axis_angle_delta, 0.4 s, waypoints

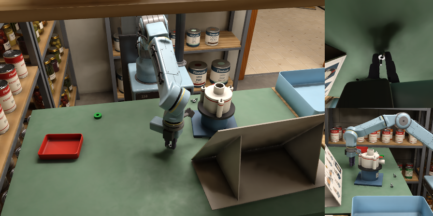R 707 -14 27, -1 0 -100, -61 -79 1, 13. Base. Camera 1390 -173 721, -78 14 -61, 17 98 1

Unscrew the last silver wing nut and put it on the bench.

position: 0.0 -0.1 -1.3; rotation: -0.39 -0.92 0.07 0.2; gripper: 0.0
base: 0.0 0.0 0.0
